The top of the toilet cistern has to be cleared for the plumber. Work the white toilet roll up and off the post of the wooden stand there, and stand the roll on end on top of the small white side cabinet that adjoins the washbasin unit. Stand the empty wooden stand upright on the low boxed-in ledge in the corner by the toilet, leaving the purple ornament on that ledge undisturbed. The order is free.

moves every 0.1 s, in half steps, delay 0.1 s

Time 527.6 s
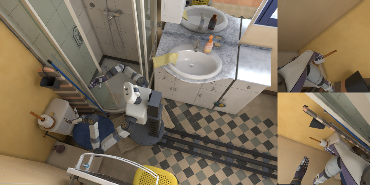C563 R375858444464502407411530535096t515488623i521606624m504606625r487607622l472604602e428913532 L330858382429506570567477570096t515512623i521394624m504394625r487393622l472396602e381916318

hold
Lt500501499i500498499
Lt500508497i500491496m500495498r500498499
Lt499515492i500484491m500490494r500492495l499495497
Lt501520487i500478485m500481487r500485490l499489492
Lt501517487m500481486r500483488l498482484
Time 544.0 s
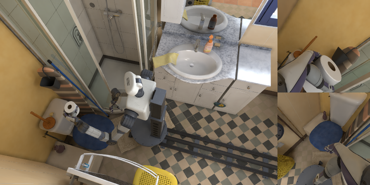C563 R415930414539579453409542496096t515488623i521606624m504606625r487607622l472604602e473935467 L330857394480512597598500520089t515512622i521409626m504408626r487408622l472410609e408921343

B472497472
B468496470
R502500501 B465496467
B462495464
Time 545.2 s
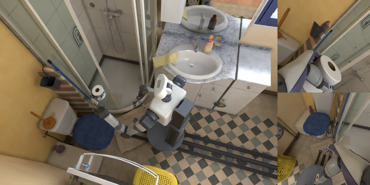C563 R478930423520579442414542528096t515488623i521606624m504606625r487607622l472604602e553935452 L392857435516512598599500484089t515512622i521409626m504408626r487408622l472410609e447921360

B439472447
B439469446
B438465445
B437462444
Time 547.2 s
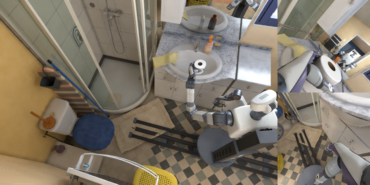C563 R667930420472579446460542582096t515488623i521606624m504606625r487607622l472604602e735935388 L616856491582512556557500418089t515512622i521409626m504408626r487408622l472410609e595921398

B483448454
B486451456
B488455459
B491458461
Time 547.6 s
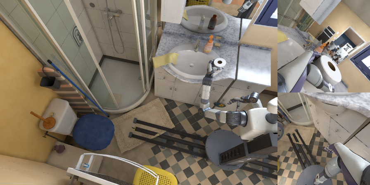C563 R699930416464579450472542586096t515488623i521606624m504606625r487607622l472604602e763935374 L658856493589512545545500411089t515512622i521409626m504408626r487408622l472410609e626921404

B493461463
B494463466
B496466468
B497470471
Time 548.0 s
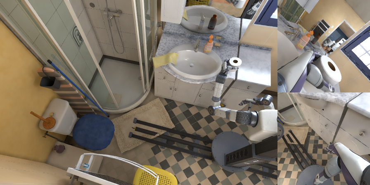C563 R726930412459579455482542589096t515488623i521606624m504606625r487607622l472604602e787935361 L694856494593512534534500406089t515512622i521409626m504408626r487408622l472410609e655921408

B498474473
B499476476
B499479479
B499482482
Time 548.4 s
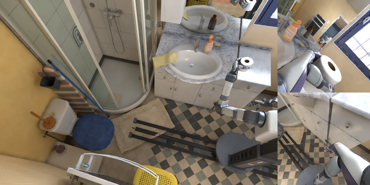C563 R740930410456579458488542590096t515488623i521606624m504606625r487607622l472604602e796935355 L713857493595512528528500404089t515512622i521409626m504408626r487408622l472410609e667921410

B500486485
B501489488
B500492491
B500494494
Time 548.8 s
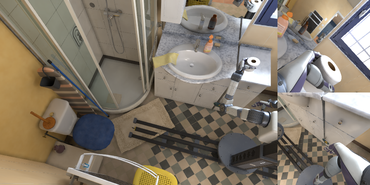C563 R749930408454579459492542591096t515488623i521606624m504606625r487607622l472604602e803935351 L726857493596512524524500403089t515512622i521409626m504408626r487408622l472410609e677921412

hold
hold
hold
hold
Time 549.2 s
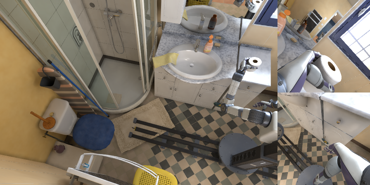C563 R750930408454579460493542591096t515488623i521606624m504606625r487607622l472604602e805935350 L728857492597512523523500403089t515512622i521409626m504408626r487408622l472410609e679921412

hold
hold
hold
hold
L514510507
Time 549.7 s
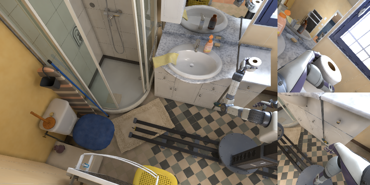C563 R750930408454579460493542591096t515488623i521606624m504606625r487607622l472604602e805935350 L728857492597512523523500403089t515512622i521409626m504408626r487408622l472410609e679921412

L532522517
L550534529500498500500
L560542536
L573550542500496500500
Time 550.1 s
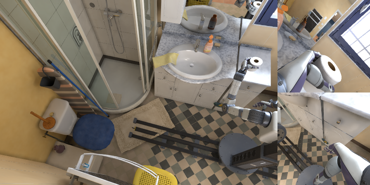C563 R750930408454579460493542591096t515488623i521606624m504606625r487607622l472604602e805935350 L735861496596512524524500403089t515512622i521409626m504408626r487408622l472410609e683923412

L581556545
L584558547500496500500e542506499
L581560548e528502502
L573560542500496500500e518500502
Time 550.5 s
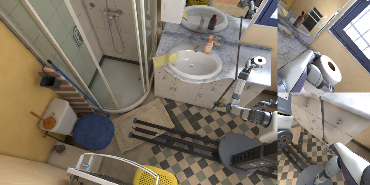C563 R750930408454579460493542591096t515488623i521606624m504606625r487607622l472604602e805935350 L750872505596512525526500403089t515512622i521409626m504408626r487408622l472410609e693924411

L563558535500496500500e509498504
L550558529e506500499
L536558522
L518558512
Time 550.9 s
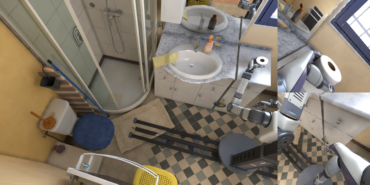C563 R750930408454579460493542591096t515488623i521606624m504606625r487607622l472604602e805935350 L762883512596512527527500404089t515512622i521409626m504408626r487408622l472410609e695924412

L507552504
L500540500
L500530500
L500518500
